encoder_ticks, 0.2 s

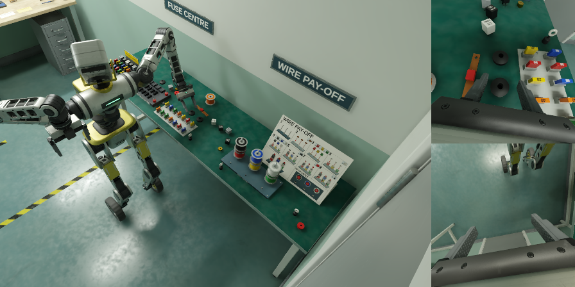R joints -4 128 40 111 -42 102 -138, 296 -274 437, 0 0 -100, 0 100 0, 110. L joints 49 124 -129 115 -129 -32 10, 132 483 45, 70 -13 -71, -17 -98 0, 59. Torso joints 426. Base. Camera 1166 -408 1315, -43 48 -77, 71 71 4
2000,3503,2507,3308,1576,3208,476,110,2600,3461,580,3356,584,1679,2158,59,426,0,0,2048

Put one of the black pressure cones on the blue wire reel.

2000,3503,2507,3308,1576,3208,476,110,2631,3435,545,3332,602,1677,2138,59,426,0,0,2048
